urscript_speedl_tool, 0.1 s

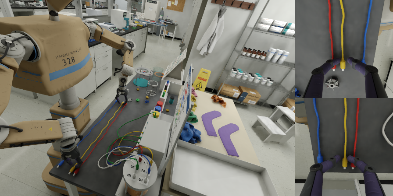R -262 729 378, 0 100 0, 95 0 -30, 17, tips 0 -17 146, 0 16 147. L -104 729 926, 0 100 0, -97 0 25, 17, tips 0 17 146, 0 -17 147. Base. Camera 752, 9 57 82, 99 -16 0

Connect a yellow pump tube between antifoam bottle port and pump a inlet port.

speedl(in_tool([0.000, -0.002, 0.033, 0.00, 0.00, 0.00]), a=5) # right
rq_move(221) # right
set_thumb([0.000, 0.000, 0.000]) # right
set_index([0.000, 0.000, 0.000]) # right
speedl(in_tool([-0.002, -0.001, 0.039, 0.00, 0.00, 0.00]), a=5) # left
rq_move(220) # left
set_thumb([0.000, 0.000, 0.000]) # left
set_index([0.000, 0.000, 0.000]) # left
set_base([0.000, 0.000, 0.00])
